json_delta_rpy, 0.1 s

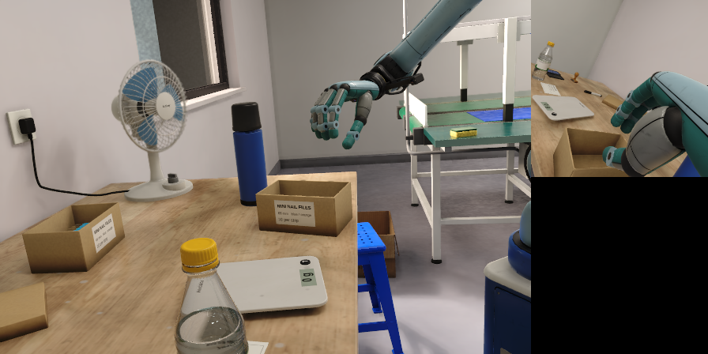R 544 297 898, -27 52 -81, -11 82 57, 30, tips 18 32 148, 25 80 149, 5 80 150, -15 80 145, -33 83 130. Camera -254 818 1062, 89 -38 -24, -42 -90 -10

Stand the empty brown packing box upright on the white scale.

{"arm": {"position": {"x": 1.1, "y": 4.3, "z": -4.0}, "rotation": {"roll": -0.3, "pitch": -3.1, "yaw": 2.7}}}
